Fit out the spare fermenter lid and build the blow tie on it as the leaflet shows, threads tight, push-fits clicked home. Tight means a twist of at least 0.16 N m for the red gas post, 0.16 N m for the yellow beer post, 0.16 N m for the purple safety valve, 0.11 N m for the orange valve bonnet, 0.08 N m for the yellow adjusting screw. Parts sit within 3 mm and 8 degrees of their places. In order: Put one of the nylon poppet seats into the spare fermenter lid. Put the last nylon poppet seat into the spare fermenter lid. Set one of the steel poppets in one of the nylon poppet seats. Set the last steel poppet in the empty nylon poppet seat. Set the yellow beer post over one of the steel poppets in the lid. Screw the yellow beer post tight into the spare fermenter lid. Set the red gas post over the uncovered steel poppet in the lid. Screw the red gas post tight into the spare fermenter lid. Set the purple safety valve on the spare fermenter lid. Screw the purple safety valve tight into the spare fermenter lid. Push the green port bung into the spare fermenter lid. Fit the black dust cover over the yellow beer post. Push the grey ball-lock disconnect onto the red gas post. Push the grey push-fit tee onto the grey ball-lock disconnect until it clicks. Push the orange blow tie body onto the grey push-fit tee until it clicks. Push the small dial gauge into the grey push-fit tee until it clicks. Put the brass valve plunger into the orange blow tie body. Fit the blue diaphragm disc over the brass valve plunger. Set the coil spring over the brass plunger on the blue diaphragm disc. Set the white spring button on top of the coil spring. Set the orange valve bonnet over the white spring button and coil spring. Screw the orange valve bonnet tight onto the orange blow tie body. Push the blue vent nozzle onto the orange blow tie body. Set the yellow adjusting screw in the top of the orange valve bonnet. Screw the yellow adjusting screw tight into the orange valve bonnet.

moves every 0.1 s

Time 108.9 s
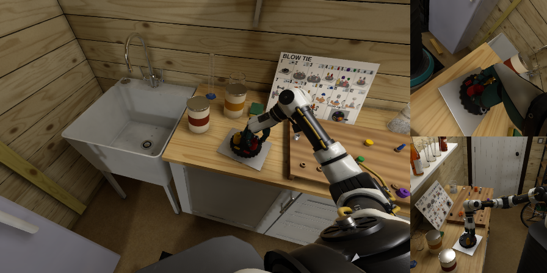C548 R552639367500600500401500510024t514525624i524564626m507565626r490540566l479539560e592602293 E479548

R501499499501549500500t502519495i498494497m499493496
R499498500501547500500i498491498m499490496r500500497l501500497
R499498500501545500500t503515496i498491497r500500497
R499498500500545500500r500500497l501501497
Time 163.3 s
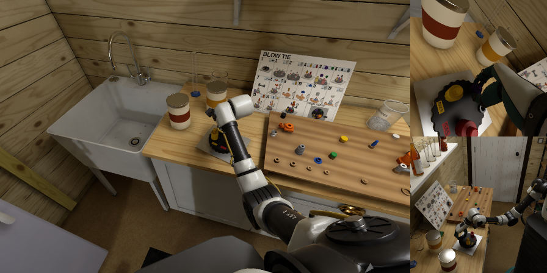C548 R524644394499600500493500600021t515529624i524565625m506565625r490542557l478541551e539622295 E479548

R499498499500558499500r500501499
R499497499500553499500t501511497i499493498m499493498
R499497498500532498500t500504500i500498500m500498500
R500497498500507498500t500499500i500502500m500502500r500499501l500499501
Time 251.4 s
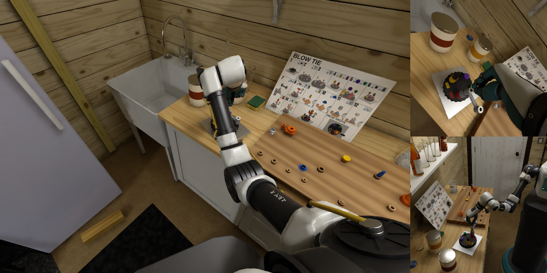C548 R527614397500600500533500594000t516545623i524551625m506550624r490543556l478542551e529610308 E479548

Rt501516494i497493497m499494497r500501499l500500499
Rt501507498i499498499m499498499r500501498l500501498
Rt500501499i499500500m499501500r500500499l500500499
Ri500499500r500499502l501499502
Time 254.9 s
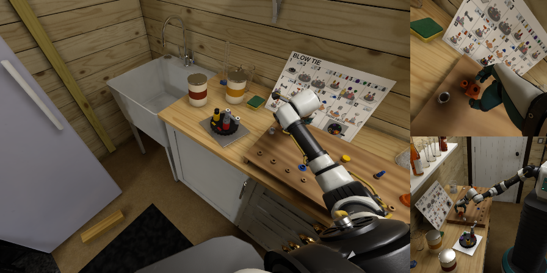C548 R596639388500600500566500575052t515513624i524580625m506581625r490540566l479540559e589607290 E479548

R499515500t500505500i499495500m500495500
R499509500
R498504499t500505500i500495500m500495500
Rt500504500i500495500m500495500
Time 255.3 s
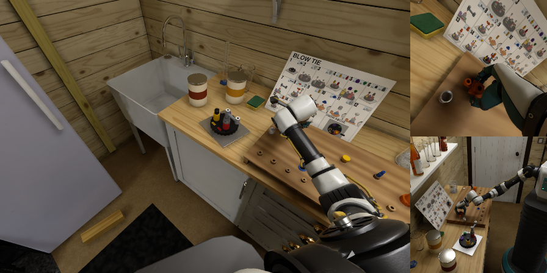C548 R596644388500600500566500575041t516518624i524575625m506575625r490540566l479540559e587609289 E479548

R499499499t500504500i500495500m500495500
Rt499504500i500499500m500498500
Rt499499500i500499500
Rt500509498i500495499m500495498r500500499l500500499
Rt502519496i499490498m500490497r500500497l500500497
Rt502525493i498487497m500487496
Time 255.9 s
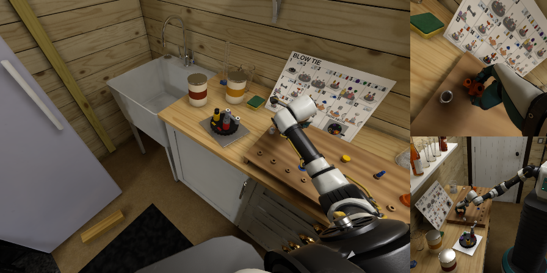C548 R596644388500600500566500575036t515522624i524572625m506572625r490540565l479540558e587609289 E479548

Rr500500497l501500498
R499494499t502525493i499486497m499487496r500500497l501501498
R499489499r500500497l501501498
R499484499r500500497l500500498
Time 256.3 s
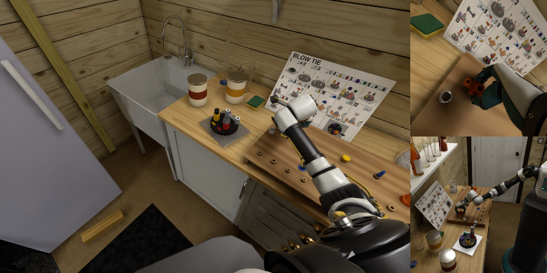C548 R596642388500600500566500575034t515522624i524571625m506572625r490540561l479540555e588609289 E479548

R499481499m500487496r500500497l500500498
R499481499
R499483499r500501498l500500498
R499489499
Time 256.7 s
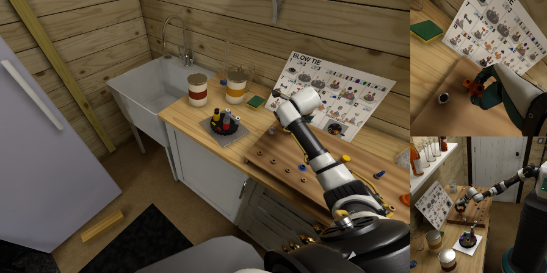C548 R596636388500600500566499575034t515522624i524571625m506572625r491540558l479540553e590606291 E479548

hold
Rr499501499l500501499
hold
hold
R489494500500502500500t503525493r500501499
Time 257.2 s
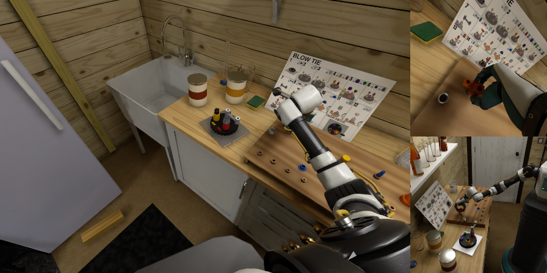C548 R596635388500600500566500575034t515522624i524571625m506572625r490542557l478541551e590606291 E479548

R477489502500503500500
R463483504500504500500
R455480506500504500500
R450478506500505500500
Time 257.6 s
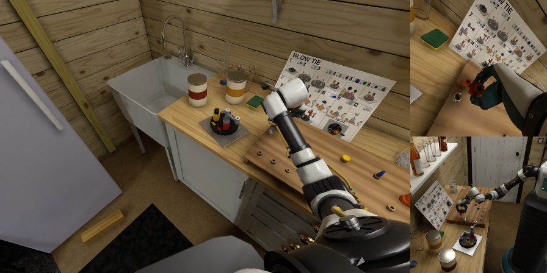C548 R583629390500600500570500572034t516522624i524571625m506571625r490542556l478541551e576611297 E479548

R449477506500506500500
R449477506500506500500
R450477506501505500500
R450477506501505500500
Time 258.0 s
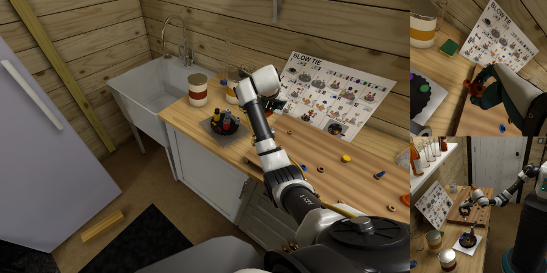C548 R563620393500600501575499566034t516522624i524571625m506571625r490542556l478541551e553612307 E479548

R449477505500505500500
R449477505500505500500
R449477506501506500500
R453479505501506500500
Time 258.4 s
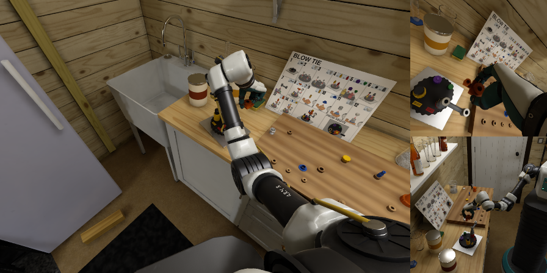C548 R542611396500600502580499560034t516522624i524571625m506571625r490542556l478541551e531606312 E479548

R457481504500505500500
R469492503500503500500
R481502502
R492505500
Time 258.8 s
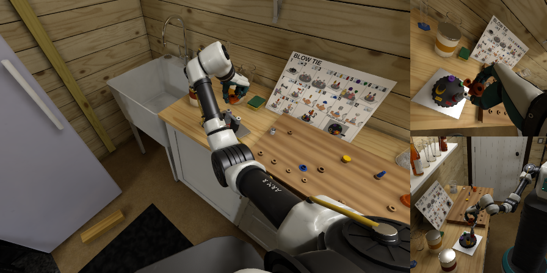C548 R529608398500600502583499556034t516522624i524571625m506571625r490542556l478541551e520600314 E479548

hold
hold
R499498498
hold
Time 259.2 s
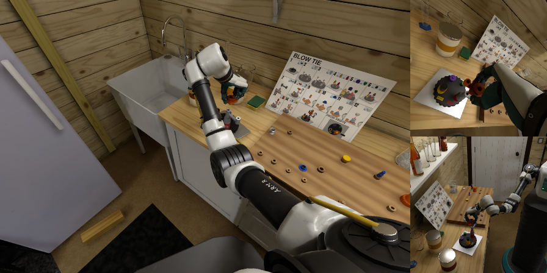C548 R528609398500600502583499556034t516522624i524571625m506571625r490542556l478541551e519600314 E479548

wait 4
R500498498
hold
R500498498
hold
hold
hold
R498504498
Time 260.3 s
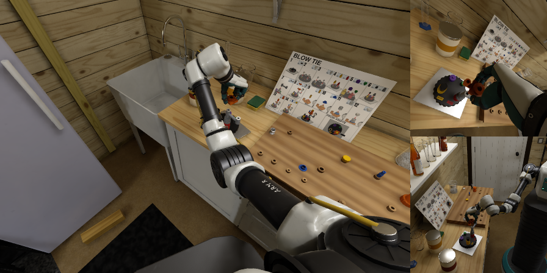C548 R529609398500600502583499556034t516522624i524571625m506571625r490542556l478541551e520600314 E479548

R497510498
R496513499500499501500
R496511499
R498510499
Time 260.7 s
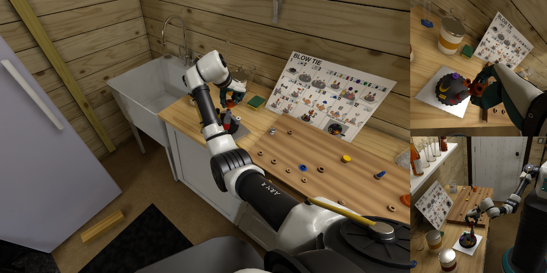C548 R527615398499600502583500556034t516522624i524571625m506571625r490542556l478541551e520602312 E479548

R499509499
R499505499
hold
R499500498
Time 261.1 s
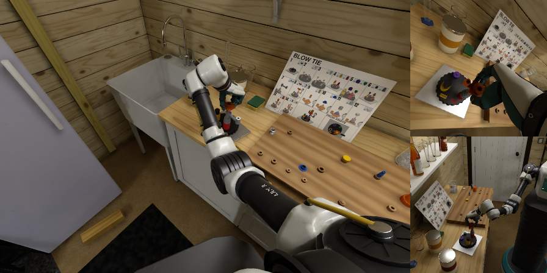C548 R527617398499600502582500557034t516522624i524571625m506571625r490542556l478541551e520603311 E479548

R500501498
R500501499
R499500499
hold
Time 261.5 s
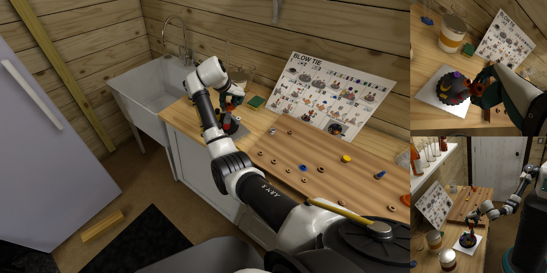C548 R527618398499600502583500556034t516522624i524571625m506571625r490542556l478541551e520604311 E479548

R499499498
hold
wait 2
R500501499
R500504499500499500500t501520495i498490498m500491498
